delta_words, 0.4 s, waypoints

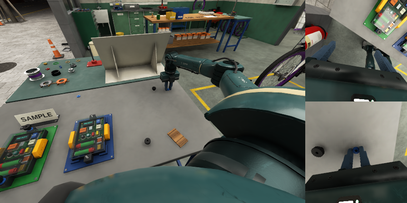R 105 467 611, 0 100 0, 96 0 29, 19. L -568 242 -16, 0 100 0, 80 0 60, 110. Base. Head -37 44. Camera 479, 0 69 72, 100 0 0

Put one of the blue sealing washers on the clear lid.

R up 12 close 19 L right 0 B500500500
